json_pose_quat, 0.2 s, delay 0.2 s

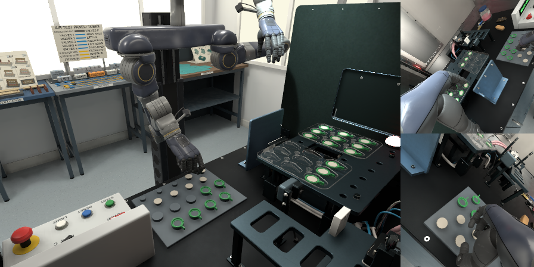R 366 -182 839, 0 1 -100, 97 23 1, 19, tips 17 23 106, 17 71 108, 6 43 74, -10 40 66, -21 39 59. L 311 213 1174, 0 0 -100, -89 47 0, 96, tips 15 12 123, 21 -106 124, 4 -106 125, -13 -107 122, -28 -104 102. Base. Camera 937 -563 1323, -72 54 -44, 60 80 0
{"right": {"position": [0.366, -0.182, 0.839], "rotation": [0.000, -0.620, -0.784, -0.004], "gripper": 0.019, "thumb": [0.017, 0.023, 0.106], "index": [0.017, 0.071, 0.108], "middle": [0.006, 0.043, 0.074], "ring": [-0.010, 0.040, 0.066], "little": [-0.021, 0.039, 0.059]}, "left": {"position": [0.311, 0.213, 1.174], "rotation": [0.000, -0.517, 0.856, 0.002], "gripper": 0.096, "thumb": [0.015, 0.012, 0.123], "index": [0.021, -0.106, 0.124], "middle": [0.004, -0.106, 0.125], "ring": [-0.013, -0.107, 0.122], "little": [-0.028, -0.104, 0.102]}, "base": [0.000, 0.000, 0.000]}

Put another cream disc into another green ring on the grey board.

{"right": {"position": [0.361, -0.184, 0.820], "rotation": [-0.001, -0.623, -0.782, 0.000], "index": [0.017, 0.070, 0.108], "middle": [0.006, 0.044, 0.073]}, "left": {"position": [0.310, 0.212, 1.175]}}
